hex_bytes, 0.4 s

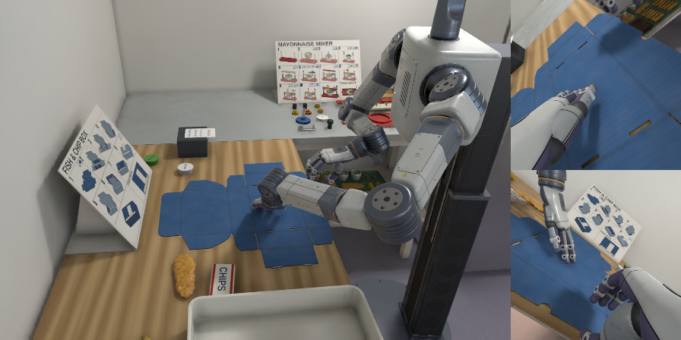R 217 749 1187, -40 91 -5, -91 -41 -10, 37, tips 16 23 124, 21 73 125, 4 78 125, -12 79 122, -27 81 109. L 61 798 997, 0 99 -12, 12 -12 -99, 31, tips 55 -104 75, 25 -142 99, 1 -156 98, -18 -145 97, -39 -121 87. Base. Camera 797, 1 51 86, 100 -1 0

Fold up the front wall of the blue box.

7FD7F980F8008008008027F17A880680083680580081180180080080080080080080D7FE802800800800B208008008008067FC7EE82B8198208008008008008008008027FC800
